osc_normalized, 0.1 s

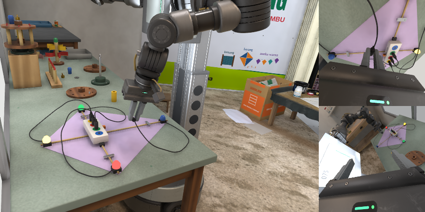R 327 -86 429, -9 91 -41, 91 -9 -41, 110. L 383 506 88, 17 -21 -96, 98 -6 18, 12. Camera 599 1159 431, -38 -83 -40, -92 39 8

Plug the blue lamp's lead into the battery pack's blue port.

[0.000, 0.000, 0.000, 0.000, 0.000, 0.000, -1.00, 0.024, -0.005, 0.045, 0.076, -0.051, -0.065, 1.00]
